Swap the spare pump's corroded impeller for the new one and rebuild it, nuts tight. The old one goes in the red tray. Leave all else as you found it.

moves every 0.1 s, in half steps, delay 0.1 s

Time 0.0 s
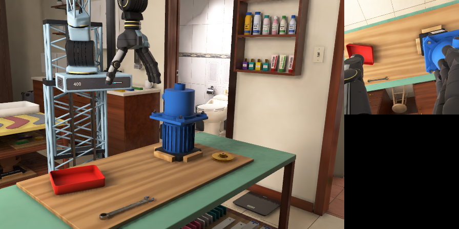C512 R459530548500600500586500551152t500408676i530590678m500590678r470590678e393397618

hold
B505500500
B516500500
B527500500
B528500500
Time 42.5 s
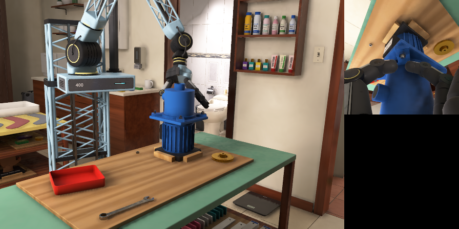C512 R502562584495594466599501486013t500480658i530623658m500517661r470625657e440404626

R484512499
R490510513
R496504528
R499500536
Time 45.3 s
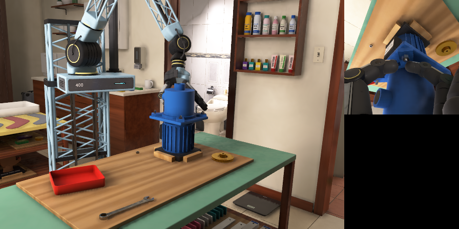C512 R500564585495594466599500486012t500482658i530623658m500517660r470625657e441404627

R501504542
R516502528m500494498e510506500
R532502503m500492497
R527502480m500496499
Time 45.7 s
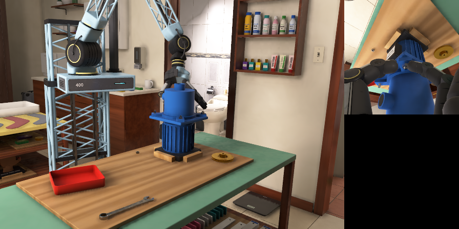C512 R502564592495594466599500486015t500481658i530623658m500519661r470625657e441403630

R510500470m500499500
R506498461m500501500
R503500460t500504499
R487502475
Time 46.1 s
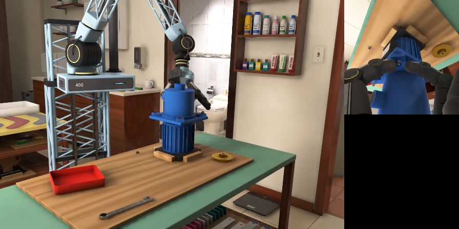C512 R505564587495594466599500486015t500477659i530623658m500516660r470625657e443405627

R466500498t500505498
R469498518
R487498530t500500499
R499502536t500499500
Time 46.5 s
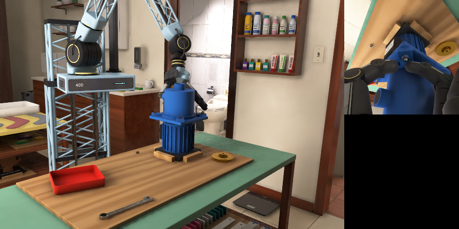C512 R500564585495594466599500486012t500482658i530623658m500517660r470625657e440404627

R501504542
R514504529m500494498
R531502505m500492497
R528500481m500496499
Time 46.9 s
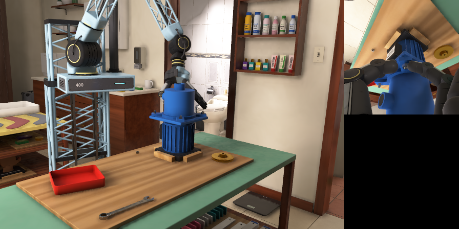C512 R502564591495594466599500486015t500481657i530623658m500520661r470625657e441403630

R513500470m500499500
R505498459i500502498
R503500460t500504499m500501501
R487502475
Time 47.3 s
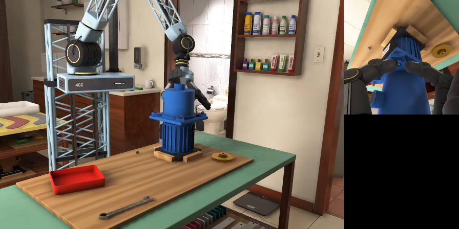C512 R505564587495594466599500486016t500477659i530623658m500516660r470625657e443405627

R466500498t500505498m500501500
R469498518t500502499
R489498528
R499502536t500499500
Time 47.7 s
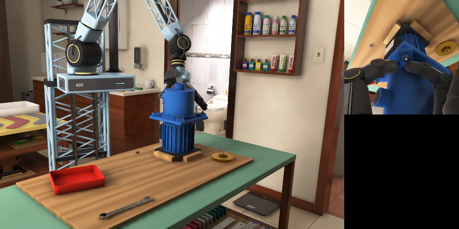C512 R500564585495594466599500486012t500482657i530623659m500517660r470625657e440404627

R501504542
R514502529m500494498
R531502505m500492497
R528502481m500496499
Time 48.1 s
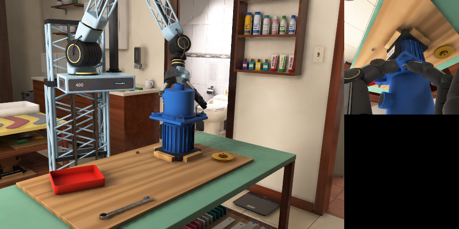C512 R502564591495594466599500486015t500481657i530623659m500520661r470625657e441403630

R512500469m500499500
R505496459t500502500m500501500
R506498458
R505494469t500505499m500501500
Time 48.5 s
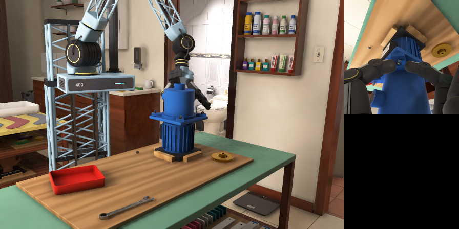C512 R505564587495594466599500486015t500477659i530623659m500516660r470625657e443405627

R498488484t500505499
R494488495t500502499
hold
Rt500499500
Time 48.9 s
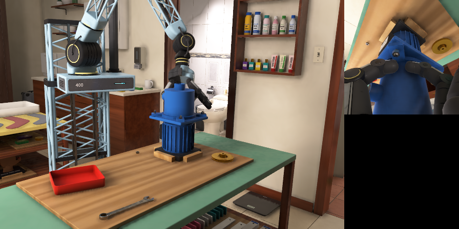C512 R505562582495594466599500486012t500482658i530623659m500517660r470625657e441405626

R499500498
hold
hold
R482508506
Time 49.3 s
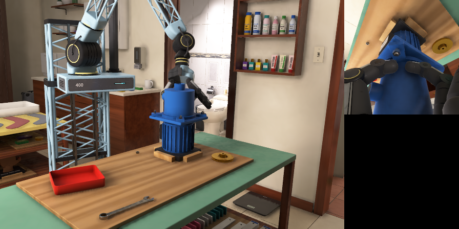C512 R505562582495594466599500486012t500481658i530623659m500517660r470625657e441405626

R467514512
R472512523
R490504530
R497500537
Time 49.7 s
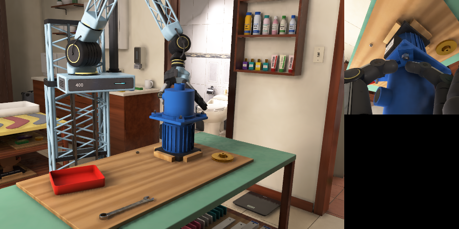C512 R500564584495594466599500486012t500481658i530623659m500517660r470625657e440404627

R499502538e500498507
R514504529m500494498
R532504506m500492498
R528502481
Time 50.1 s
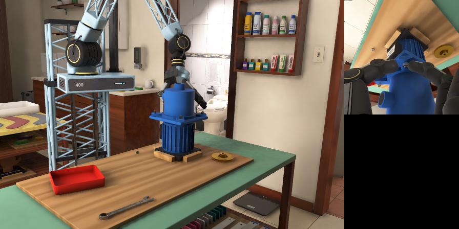C512 R501564591495594466599500486016t500481658i530623659m500520661r470625657e441403629

R513500470m500499500
R506498461
R503500460t500504499
R485502476m500501500
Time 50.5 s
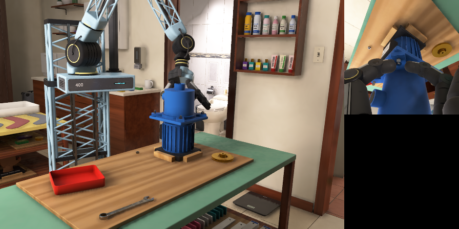C512 R505563586495594466599500486016t500477659i530623659m500516660r470625657e442405627

R464502499t500505499
R468498517t500501499
R489498528
R499500536t500499500
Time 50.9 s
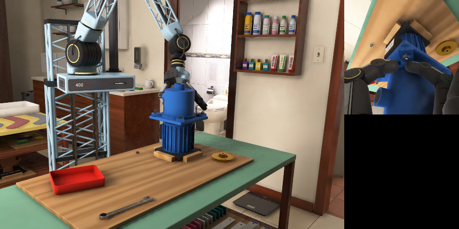C512 R500564585495594466599500486012t500482658i530623659m500517660r470625657e440404627

R500502540
R514504529m500494498
R531504505m500492497
R528502481m500495498
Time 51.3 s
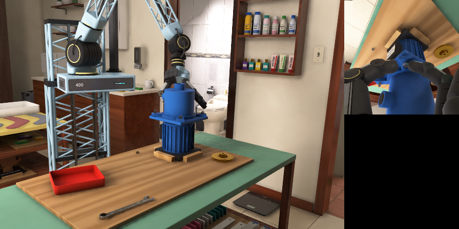C512 R501564591495594466599500486016t500481658i530623659m500520661r470625657e441403630

R513500470m500499500
R506498461
R505500459t500503499
R487502475t500504499m500501500
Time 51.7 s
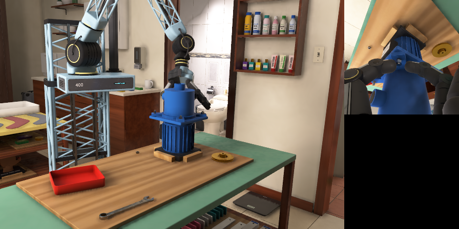C512 R505563586495594466599500486015t500478659i530623659m500516660r470625657e442405627

R464500499t500504499
R467498519t500502500
R487498530t500501500
R499502536t500499500
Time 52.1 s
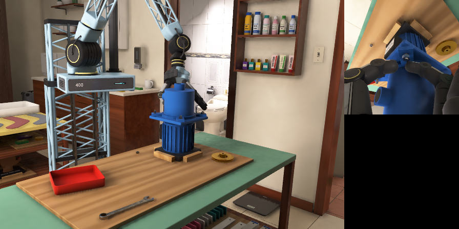C512 R500564585495594466599500486012t500482658i530623659m500517660r470625657e440403627

R500504540
R517504532m500494499
R532502506m500491498
R528502481m500495498
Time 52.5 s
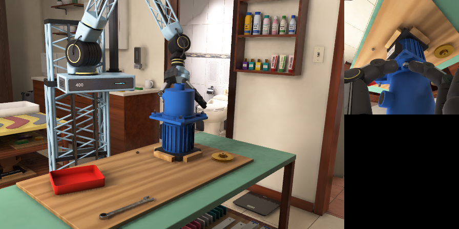C512 R501563591495594466599500486016t500481658i530623659m500521661r470625657e441403630

R512500469m500499499
R506498461m500501500
R503500460t500504499
R485502476
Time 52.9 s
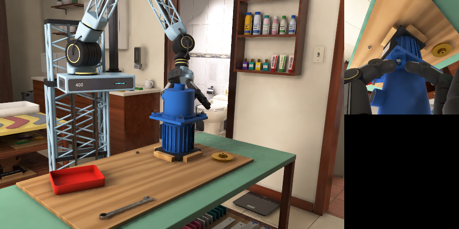C512 R505563586495594466599500486016t500477659i530623659m500516660r470625657e442405627

R464500499t500504499
R469498518t500501500
R489498528
R499502536
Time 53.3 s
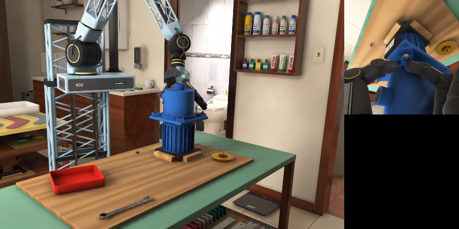C512 R500563585495594466599500486012t500481658i530623659m500517660r470625657e440403627

R499502538
R514502525m500495498
R532502503m500492497
R528502481e512512479
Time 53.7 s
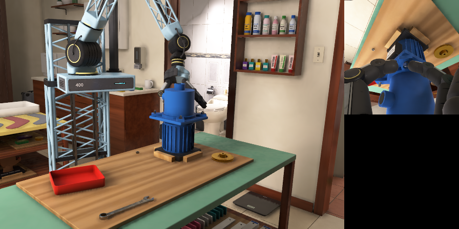C512 R501563591495594466599500486015t500481658i530623659m500520661r470625657e441403630

R512500469m500499500
R504498462
R504500462
R486502478t500504498
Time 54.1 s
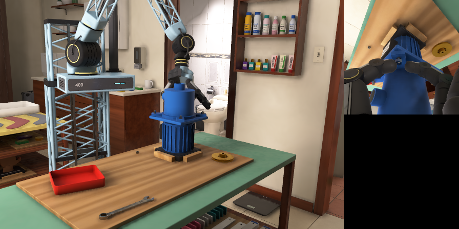C512 R505563586495594466599500486014t500478659i530623659m500516660r470625657e442405626

R463500497
R469498518t500501499
R488498531
R499500536t500499500
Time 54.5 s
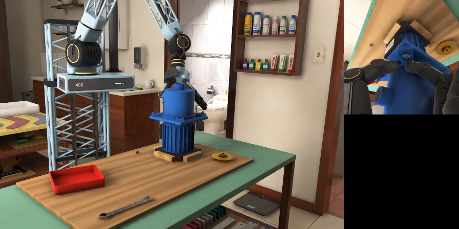C512 R500563585495594466599500486011t500482658i530623659m500516660r470625657e440403627

R499502538
R514502525m500495498
R531504502m500492497
R528502481
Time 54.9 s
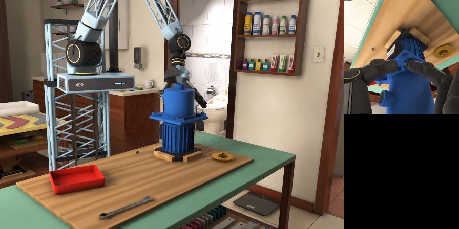C512 R501563591495594466599500486016t500481658i530623659m500520661r470625657e440403630

R511500472m500499500
R504496465m500501500
R506498461t500503499
R503494470t500504499
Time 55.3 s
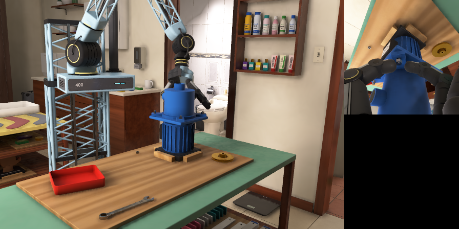C512 R505563586495594466599500486015t500478659i530623659m500516660r470625657e442405627

R495488484t500504499
R492488493t500501500
hold
hold
